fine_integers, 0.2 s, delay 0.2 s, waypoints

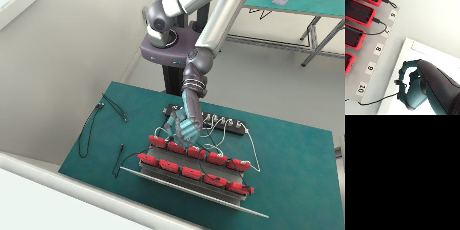R 560 190 351, 77 -57 -30, 62 78 10, 0, tips 17 35 106, 26 56 108, 6 45 63, -10 43 56, -22 42 51. Base. Camera 678 256 754, -42 -18 -89, -28 96 -6
56039,19014,35131,6884,17566,-3658,40,1658,3495,10649,2649,5590,10832,649,4480,6253,-993,4320,5562,-2220,4218,5100,0,0,0

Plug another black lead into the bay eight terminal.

55988,20479,34567,6379,17708,-3171,6,1889,4735,10024,2060,4435,10207,650,4482,6245,-1003,4336,5544,-2185,4225,5111,6,-34,0
